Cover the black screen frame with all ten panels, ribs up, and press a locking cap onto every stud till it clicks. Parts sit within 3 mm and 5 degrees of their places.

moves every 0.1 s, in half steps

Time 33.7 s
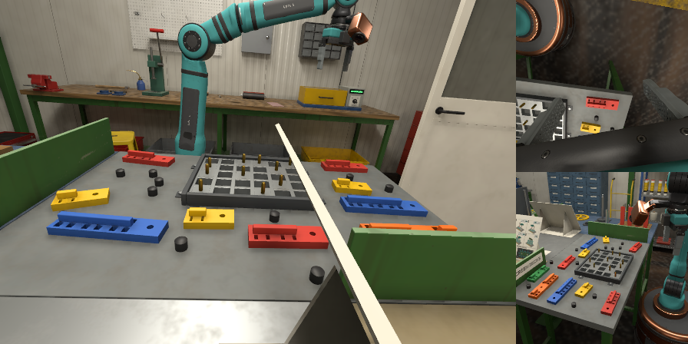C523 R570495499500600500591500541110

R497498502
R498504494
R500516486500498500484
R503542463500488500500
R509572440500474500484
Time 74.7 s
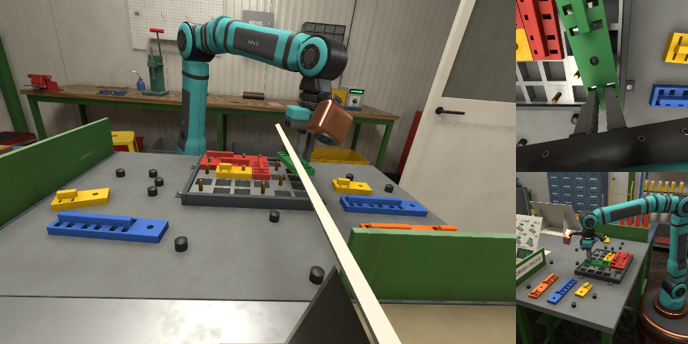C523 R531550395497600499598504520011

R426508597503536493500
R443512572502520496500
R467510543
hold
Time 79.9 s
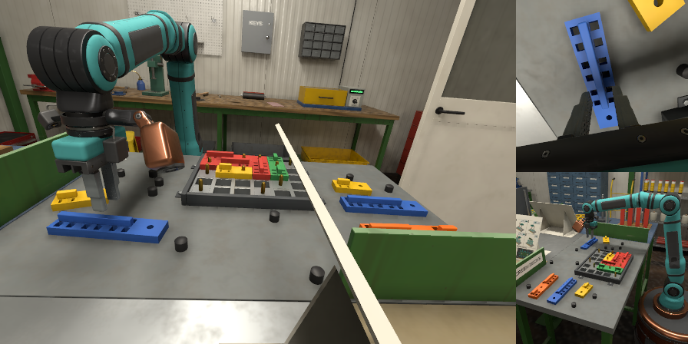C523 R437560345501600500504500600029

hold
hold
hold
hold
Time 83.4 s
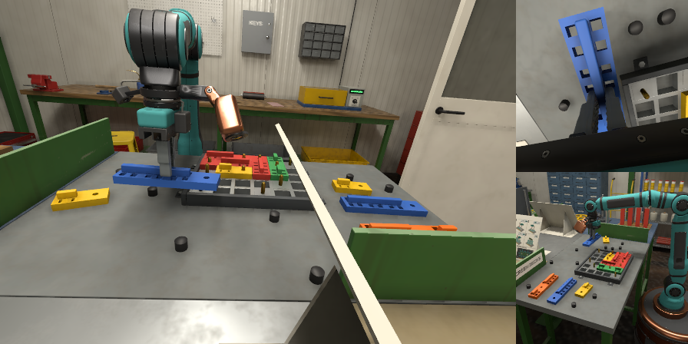C523 R462550363500600499500501600011

R639498610502494499500
R639498610
R639500610502494499500
R634504606
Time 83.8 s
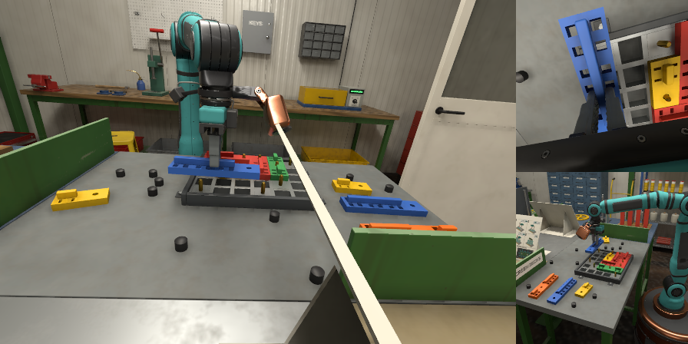C523 R483550379499600500497500600011

R624510598
R597518578
R569522556
R538518532
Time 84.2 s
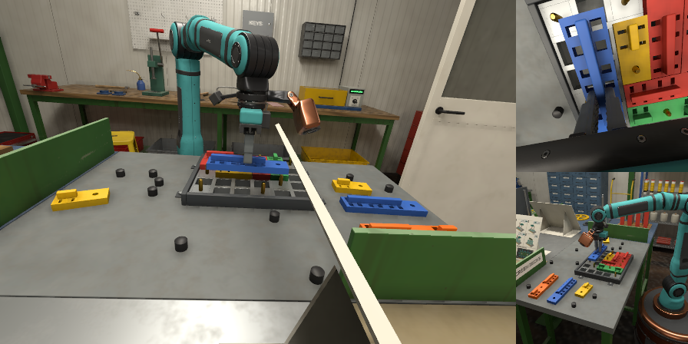C523 R500552392499600500496500600011

R519510516499500498500
hold
hold
hold
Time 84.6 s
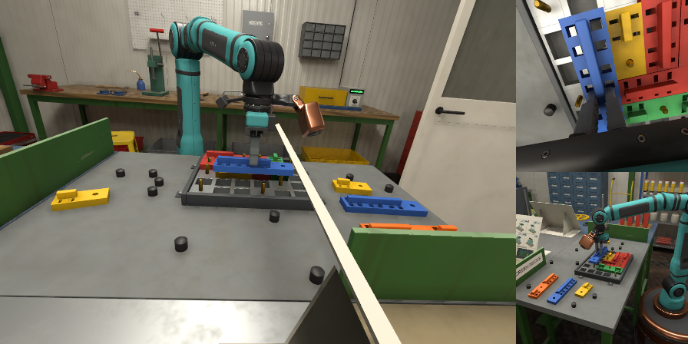C523 R502554394500600500496500600011

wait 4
R496498501
hold
hold
hold
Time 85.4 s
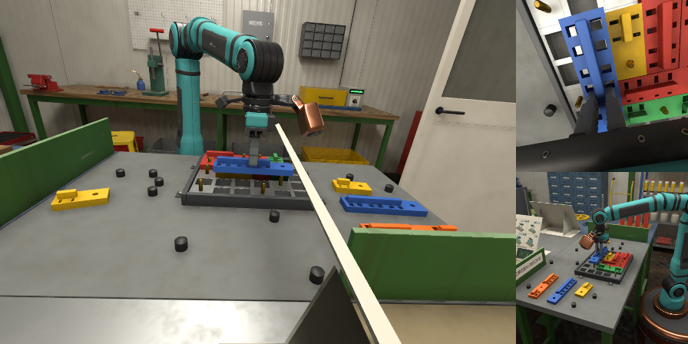C523 R502554394500600500496500600011

R498496501
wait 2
R500506500
R500514500
R500524500
R501526502
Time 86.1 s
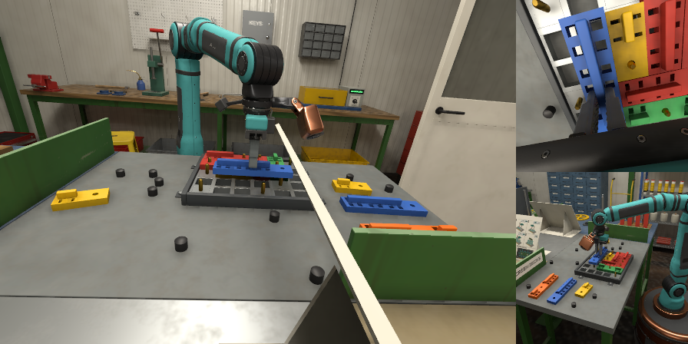C523 R502556394500600500496500600011

R501526502
R500524503
R498522501
R498520501
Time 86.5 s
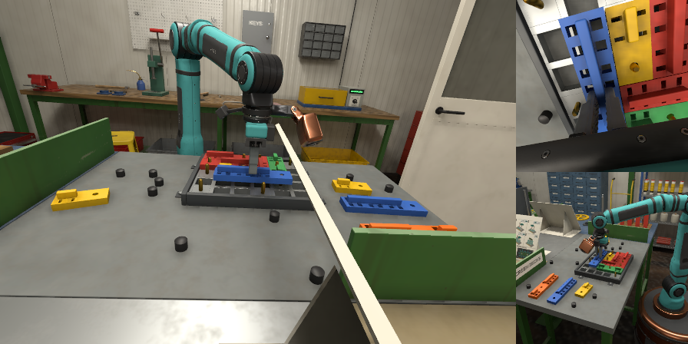C523 R502560394500600500496500600011

R498518501
R500518503
hold
hold
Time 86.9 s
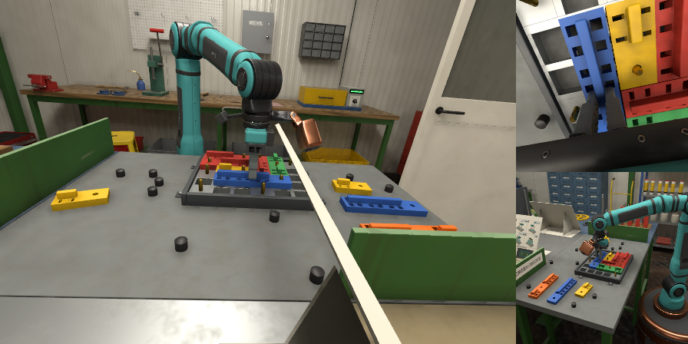C523 R502564394500600500496500600011

hold
hold
R498500501500500500518
hold
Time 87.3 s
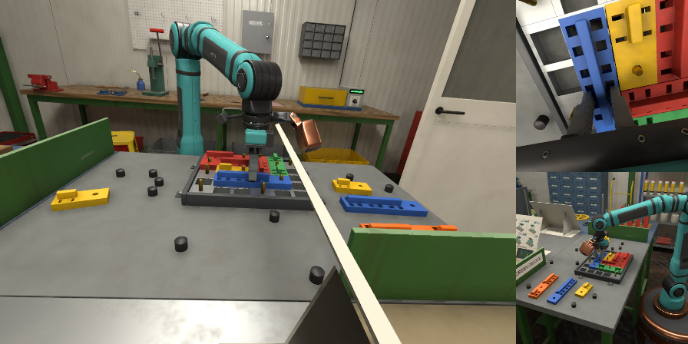C523 R502564394500600500496500600024

hold
hold
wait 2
R500480503
R507462500
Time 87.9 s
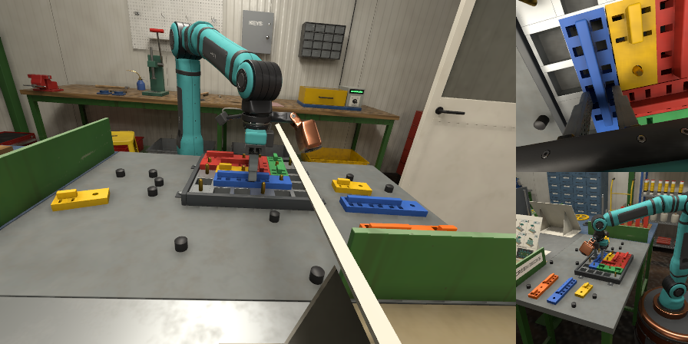C523 R502563394500600500496500600029

R544446496
R588444489
R634458481
R662474476500502500500
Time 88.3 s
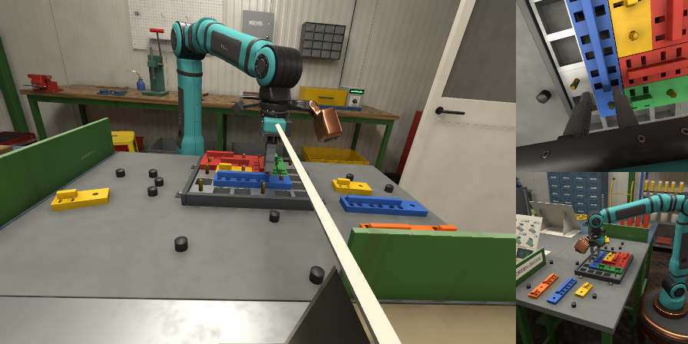C523 R512556392500600500496500600029

R678488474
R682494473
R685498474500502497500
R685498474500504497500
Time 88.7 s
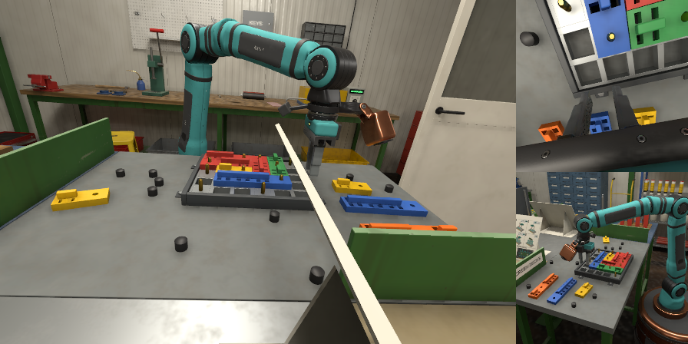C523 R542555387500600500497500600029

R685500474
R685502474
R679510476500502500500
R667520477
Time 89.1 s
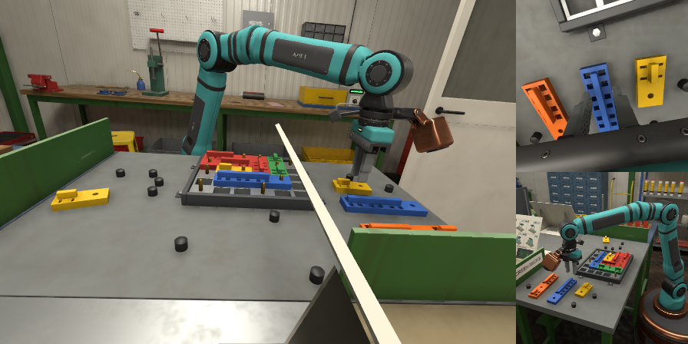C523 R569556383500600500498500600029

R629532482
R585536489
R544528493
hold
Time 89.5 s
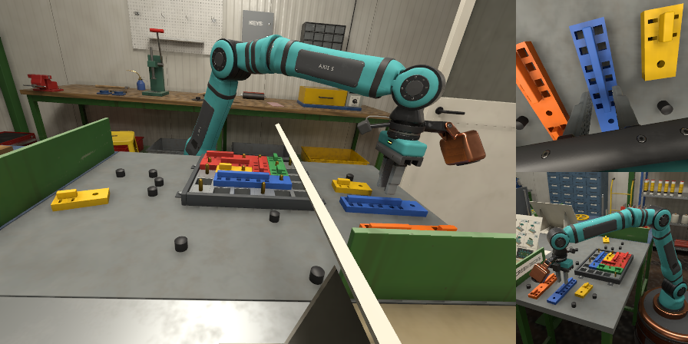C523 R583561381499600500499500600029

hold
hold
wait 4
R496496501
hold
